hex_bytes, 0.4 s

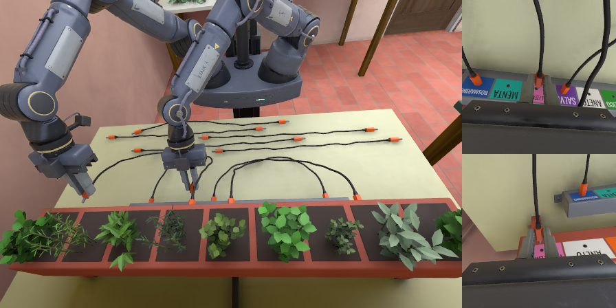R -401 419 245, -2 96 -28, 100 0 -6, 14. L -167 520 300, 2 91 -42, 100 0 4, 14. Base. Camera 583, -8 78 61, 100 10 0

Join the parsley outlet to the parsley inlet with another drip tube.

7B980383B7C67F977EFFF80F80488883F7FE87CFFF800800800
